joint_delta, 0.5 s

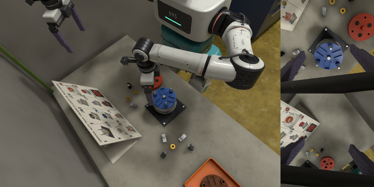R joints 127 22 -105 50 -63 111 -97, 540 -225 362, 0 0 -100, -82 -58 0, 128. L joints 113 35 -97 103 -70 92 21, 429 138 190, 0 0 -100, -72 -70 0, 128. Torso joints 367. Base. Camera 654 481 866, -22 -47 -86, -74 65 -16

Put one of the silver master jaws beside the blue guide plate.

R500499500499500500500500 L421337491298448465360420
